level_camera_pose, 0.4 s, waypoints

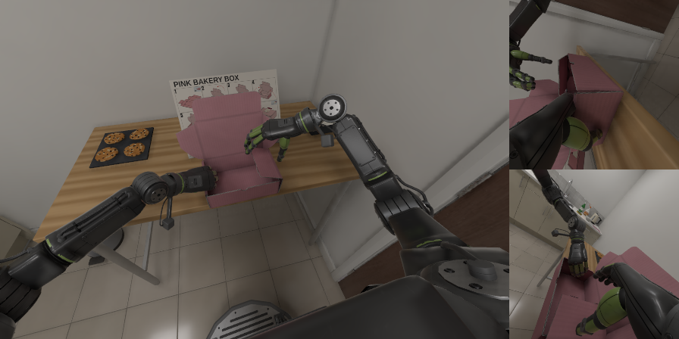R 31 398 425, -33 94 5, -94 -33 3, 90, tips 15 -5 125, 21 99 126, 4 100 126, -13 99 122, -28 99 105. L -167 529 416, -8 74 67, -99 3 -15, 3, tips 15 -36 124, 23 -55 125, 4 -54 125, -12 -54 120, -27 -53 109. Base. Head -17 48. Camera 1421, 0 74 67, 100 0 0
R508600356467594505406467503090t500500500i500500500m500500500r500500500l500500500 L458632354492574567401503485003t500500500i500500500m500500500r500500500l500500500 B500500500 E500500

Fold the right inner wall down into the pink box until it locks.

R520600359443582501418443500079t500501499i500499500m500497500r500499500 L459635354492574567401502485000t500470486i497516492m500507496r500502499l502503499
